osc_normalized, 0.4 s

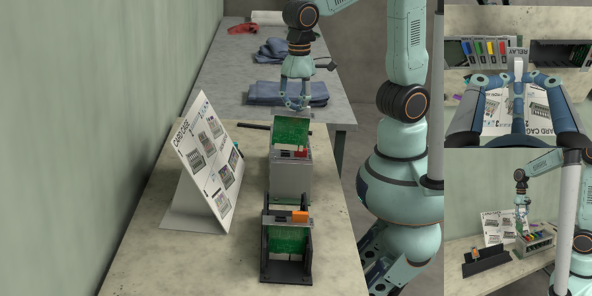R 306 170 1161, -4 3 -100, 50 87 1, 5, tips 0 -13 142, 9 8 143, -5 4 141. Base. Camera 408 1546 1668, 7 -90 -42, -100 -8 1

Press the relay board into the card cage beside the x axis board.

[-0.022, -0.654, 0.003, 0.021, 0.024, 0.001, 0.39, 0.000, 0.000, 0.000, 0.001, -0.001, -0.013, 0.001, 0.006, 0.012, 0.000, 0.000, 0.000]
